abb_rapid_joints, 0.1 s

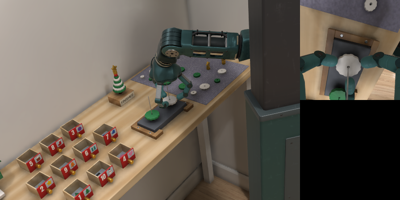R joints -78 -8 109 -31 -76 -127, 198 276 890, 0 0 -100, -90 -43 0, 45, tips 0 -33 139, 26 15 137, -25 15 137. Torso joints 813. Base. Camera -827 353 1592, 83 -1 -55, -13 -98 -17
MoveAbsJ [-77.6,-7.8,109.1,-31.4,-76.4,-127.3], vmax, fine, tool0;
g_MoveTo 44.6;
Set_thumb [0.0,-32.9,138.8];
Set_index [25.7,14.8,136.6];
Set_middle [-25.3,14.6,136.8];
Set_torso [812.6];
Set_base [0.0,0.0,0.0];

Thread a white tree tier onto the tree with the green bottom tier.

MoveAbsJ [-77.6,-7.8,109.3,-31.4,-76.6,-127.4], vmax, fine, tool0;
g_MoveTo 49.6;
Set_thumb [0.0,-33.2,137.3];
Set_index [28.8,16.1,136.5];
Set_middle [-28.3,16.9,136.8];
Set_base [0.1,0.0,0.0];
